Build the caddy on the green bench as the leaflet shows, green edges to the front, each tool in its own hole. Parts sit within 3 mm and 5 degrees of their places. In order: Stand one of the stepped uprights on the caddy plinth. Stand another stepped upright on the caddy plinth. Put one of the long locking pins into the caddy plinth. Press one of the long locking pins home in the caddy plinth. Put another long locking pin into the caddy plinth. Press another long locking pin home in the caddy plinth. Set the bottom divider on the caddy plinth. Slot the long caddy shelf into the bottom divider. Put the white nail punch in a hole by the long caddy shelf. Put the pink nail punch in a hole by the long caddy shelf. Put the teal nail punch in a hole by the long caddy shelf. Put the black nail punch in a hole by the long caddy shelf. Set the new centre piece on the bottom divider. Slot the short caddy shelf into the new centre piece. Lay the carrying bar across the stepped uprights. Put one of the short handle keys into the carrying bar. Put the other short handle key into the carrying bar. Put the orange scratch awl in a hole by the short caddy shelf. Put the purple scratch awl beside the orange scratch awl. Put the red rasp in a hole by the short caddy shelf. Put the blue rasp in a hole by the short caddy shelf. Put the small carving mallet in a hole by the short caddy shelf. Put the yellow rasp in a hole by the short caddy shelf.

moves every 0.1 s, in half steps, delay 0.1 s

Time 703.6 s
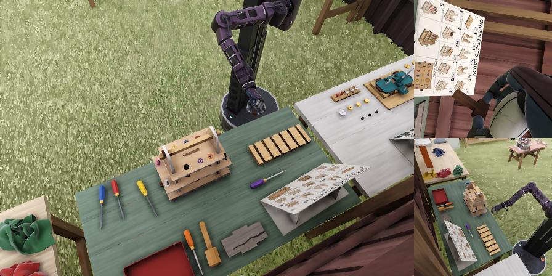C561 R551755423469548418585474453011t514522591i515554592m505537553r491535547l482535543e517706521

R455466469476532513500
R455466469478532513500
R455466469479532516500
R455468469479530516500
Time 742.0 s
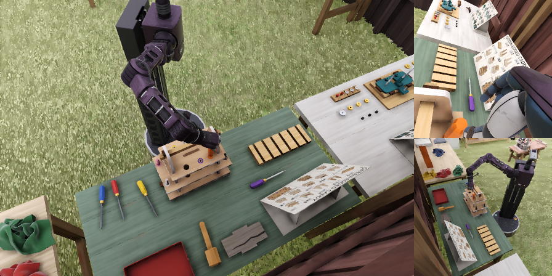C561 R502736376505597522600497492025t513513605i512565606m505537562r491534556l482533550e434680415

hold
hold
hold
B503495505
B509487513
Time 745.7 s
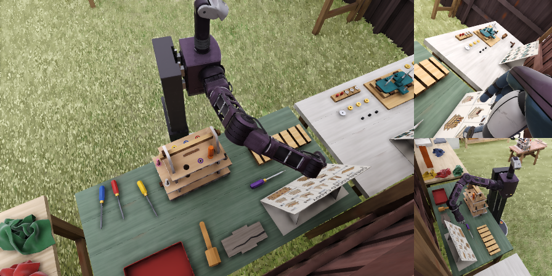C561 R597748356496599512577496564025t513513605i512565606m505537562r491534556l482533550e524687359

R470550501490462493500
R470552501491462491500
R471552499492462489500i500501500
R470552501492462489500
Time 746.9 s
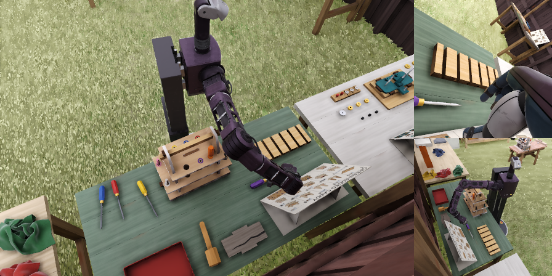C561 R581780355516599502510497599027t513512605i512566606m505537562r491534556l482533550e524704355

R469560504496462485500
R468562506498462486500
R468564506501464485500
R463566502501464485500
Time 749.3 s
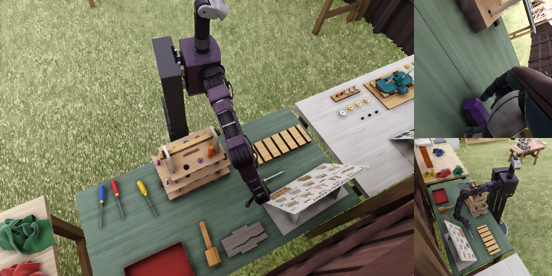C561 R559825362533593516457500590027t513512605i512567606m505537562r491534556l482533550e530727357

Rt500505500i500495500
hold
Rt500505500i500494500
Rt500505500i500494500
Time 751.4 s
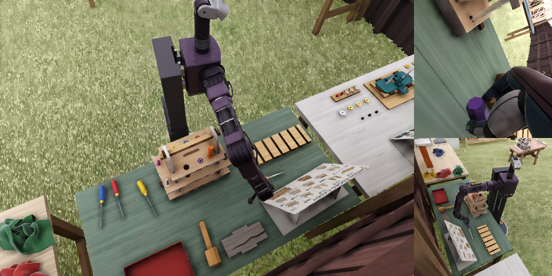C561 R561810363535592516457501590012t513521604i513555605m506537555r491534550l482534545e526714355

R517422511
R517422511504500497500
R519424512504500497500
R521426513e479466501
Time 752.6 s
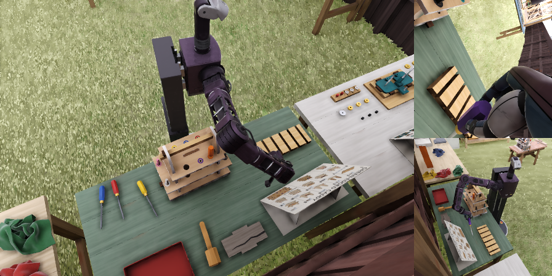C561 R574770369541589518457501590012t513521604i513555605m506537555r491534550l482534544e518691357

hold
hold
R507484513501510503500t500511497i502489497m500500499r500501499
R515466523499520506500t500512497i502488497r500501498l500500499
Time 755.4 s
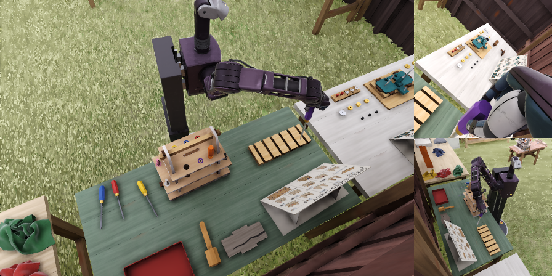C561 R598705398500600504591499542012t513522604i513554605m506538553r492536547l481535543e513652385

R513458513508534502500e497500501
R510466512506526501500e500500500
R505480507504516502500e501500498
Re501500498
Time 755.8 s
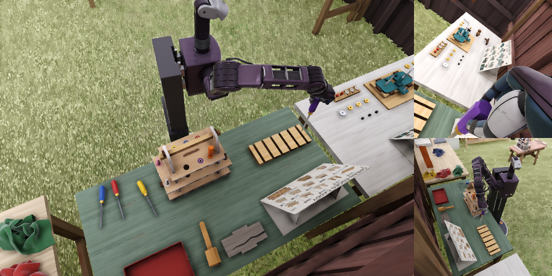C561 R601698400500600508597498524012t513522604i513554605m506538553r492536547l481535543e512651386

hold
hold
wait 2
R497500505
hold
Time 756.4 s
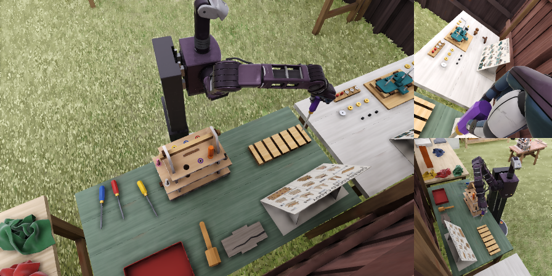C561 R600698400499600508597499524012t513522604i513554605m506538553r492536547l481535543e512651386

hold
hold
hold
B500502495
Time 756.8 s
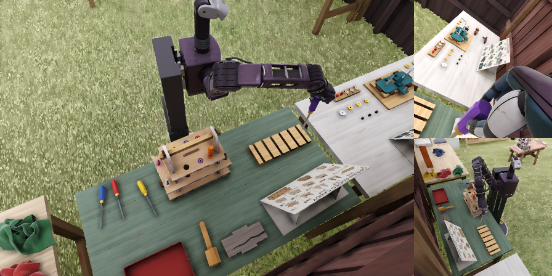C561 R600698400499600508597499524012t513522604i513554605m506538553r492536547l481535543e512651386

B499504487
R498498504 B499507477
B499510468
B499513460
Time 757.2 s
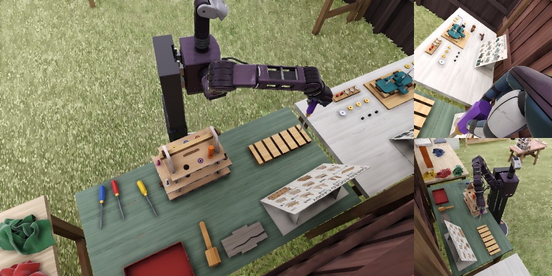C561 R594698394500600508599499516012t513522604i513554605m506538553r492536547l481535543e506651387

B498516452
B498518444
B498520438
B498522432
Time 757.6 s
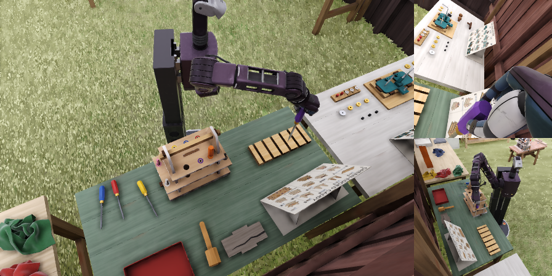C561 R580698385501600508600499501012t513522604i513554605m506538553r492536547l481535543e491651391

B498524426
B498525423
B498526420
B498526419
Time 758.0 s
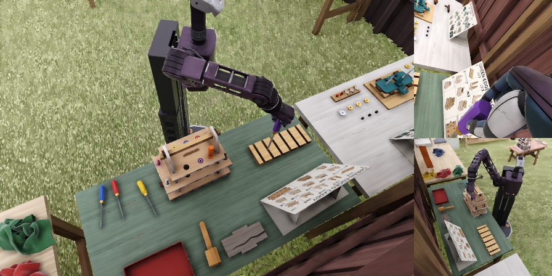C561 R556698375503600508598499478012t513522604i513554605m506538553r492536547l481535543e470651401

B498526419
B497526419
B497526420
B498525423
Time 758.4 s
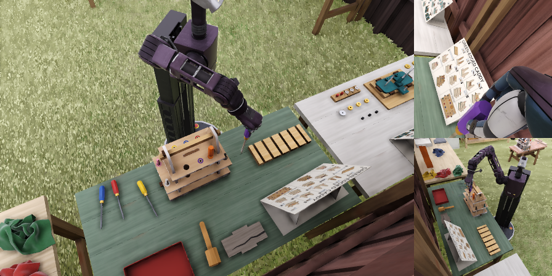C561 R528698370505600507589499455012t513522604i513554605m506538553r492536547l481535543e452651417

B498523429
B498521433
B498520438
B498518445
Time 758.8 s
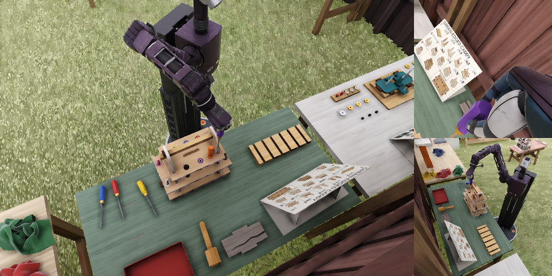C561 R503698372507600506577499436012t513522604i513554605m506538553r492536547l481535543e440651432

B498515453
B499512461
B499510470
B499507479
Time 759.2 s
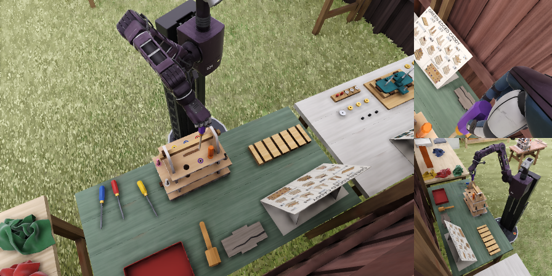C561 R492698375507600505570498429012t513522604i513554605m506538553r492536547l481535543e434651443

B500504488
hold
hold
hold
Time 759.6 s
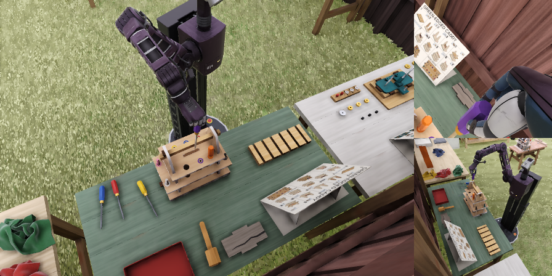C561 R490698375507600505569499427012t513522604i513554605m506538553r492536547l481535543e433651445

hold
hold
R504510504503494499500
R506526505504486496500
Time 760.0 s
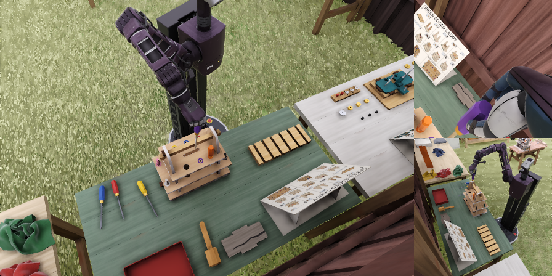C561 R490699376507600506570499429012t513522604i513554605m506538553r492536547l481535543e433652444

R506544505508476493500
R507556504509472491500
R513566497508474493500
R521570490506480496500
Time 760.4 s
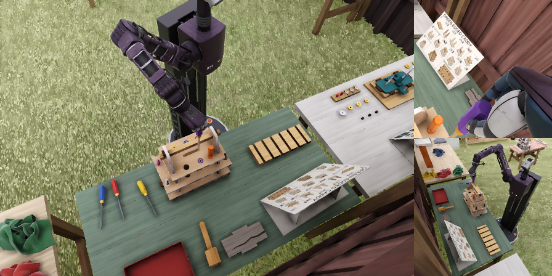C561 R491709376511599512581498441012t513522604i513554605m506538553r492536547l481535543e427660436

R523564485503488499500
R518554487
R508532493
hold
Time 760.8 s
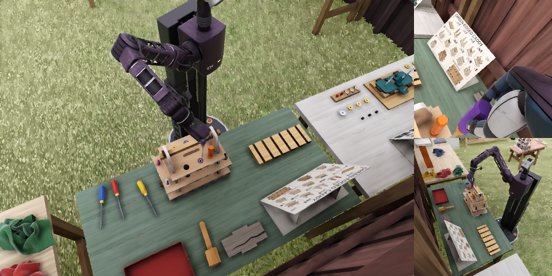C561 R494720373511598514584499445012t513522604i513554605m506538553r492536547l481535543e428665429

hold
R501498503
hold
R502502501
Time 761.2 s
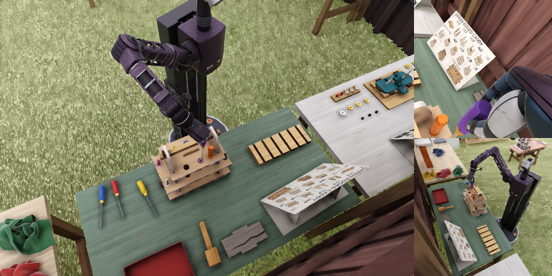C561 R494720373511598514584499445012t513522604i513554605m506538553r492536547l481535543e428665429

R497504501
R495506502
R493508501
R495510502
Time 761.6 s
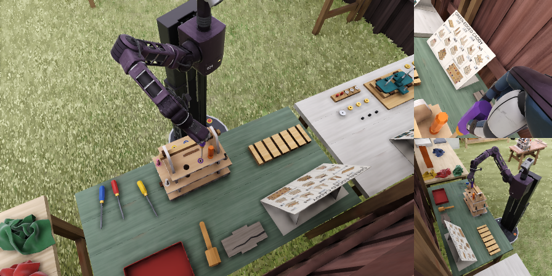C561 R493722373511598514584499445012t513522604i513554605m506538553r492536547l481535543e427665429

R497510501
R499510502
R501510503
R501510503
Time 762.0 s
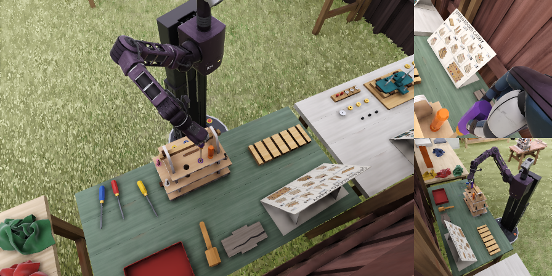C561 R492724373511598514584499445012t513522604i513554605m506538553r492536547l481535543e427666428

R502512501
R502512501
R504512502
R503510504
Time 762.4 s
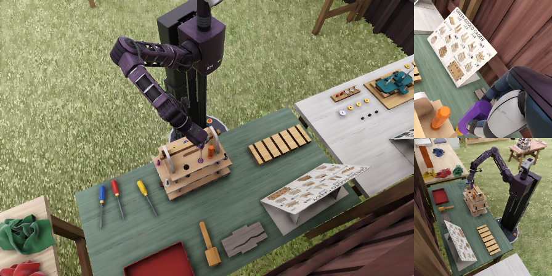C561 R492727373511598514584499445012t513522604i513554605m506538553r492536547l481535543e427667427

R501510503
R501508503
hold
hold
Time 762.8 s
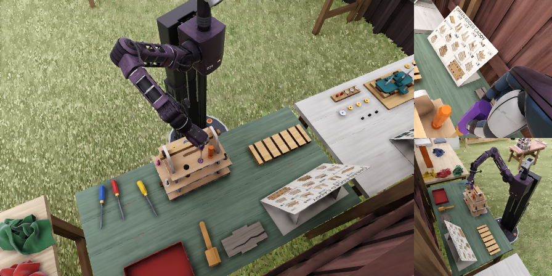C561 R492728373511598514584499445012t513522604i513554605m506538553r492536547l481535543e427667427

hold
R499520502501502498500
R496540500e486526488
R494554499502504496500
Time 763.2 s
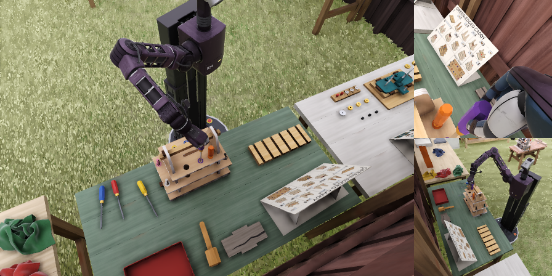C561 R492734373512598515583498444012t513522604i513554605m506538553r492536547l481535543e426669426

R495558497
R497560501
R501556503
R504550502
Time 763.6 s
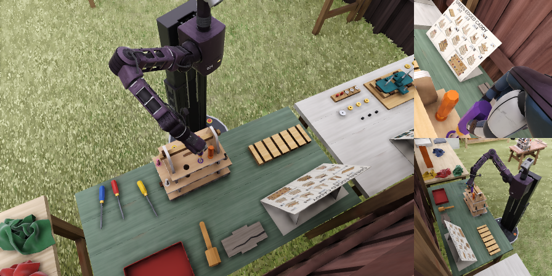C561 R491744372513598515582498443012t513522604i513554605m506538553r492536547l481535543e424675422

R502546501
R502544501
R501540503
R501528503
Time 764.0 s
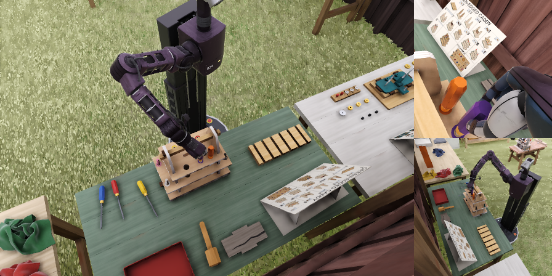C561 R491753372513598515582498443012t513522604i513554605m506538553r492536547l481535543e425678419

R501516503
R502508501
hold
R502502501
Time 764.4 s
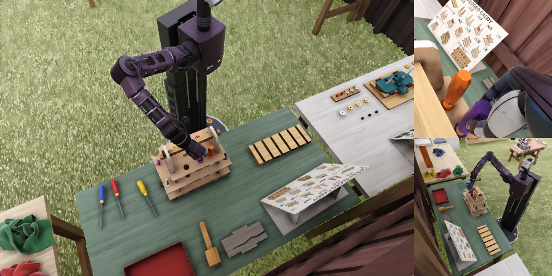C561 R491755372513598515582497443012t513522604i513554605m506538553r492536547l481535543e425680418

hold
hold
R502500501
hold
hold
hold
R502500501
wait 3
Rt500508498i502491498
Rt500502500i500497500
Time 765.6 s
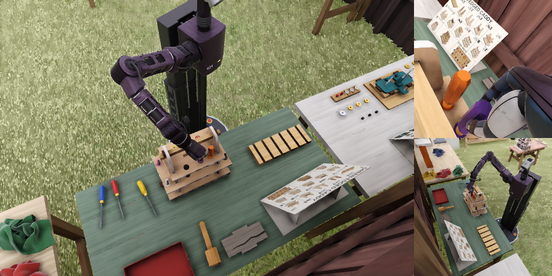C561 R491755372513598515582498443012t513522604i513554605m506538553r492536547l481535543e425679418

Rt500499500i500501500
Rt500497500i500503500
Rt500495500i500507500
Rt500491500i500511500m500499504r500500501l500500501
